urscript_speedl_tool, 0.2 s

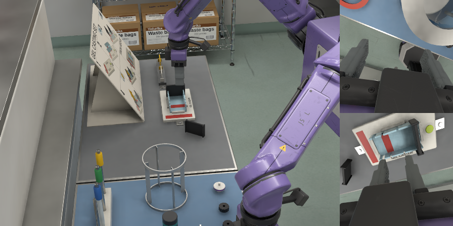R -3 930 1566, -1 100 1, 5 -1 100, 32. L 132 820 684, 0 100 0, -30 0 95, 94. Base. Camera 1046, -2 56 83, 100 4 0

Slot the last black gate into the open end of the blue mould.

speedl(in_tool([-0.091, -0.225, -0.002, 0.01, -0.02, 0.73]), a=5) # right
rq_move(168) # right
speedl(in_tool([0.000, 0.000, 0.000, 0.00, 0.00, 0.00]), a=5) # left
rq_move(0) # left
set_base([0.000, 0.000, 0.00])
